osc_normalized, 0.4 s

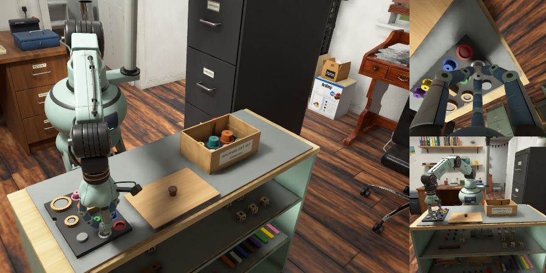R 619 -214 855, 1 0 -100, 42 -91 0, 16, tips 0 -16 146, 15 8 147, -14 8 146. Base. Camera 1250 -403 1506, -67 53 -52, 59 81 6

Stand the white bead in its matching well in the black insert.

[0.000, 0.002, -0.091, 0.003, -0.006, 0.000, 0.96, 0.000, -0.060, 0.027, 0.073, 0.048, 0.038, -0.068, 0.036, 0.035, 0.000, 0.000, 0.000]
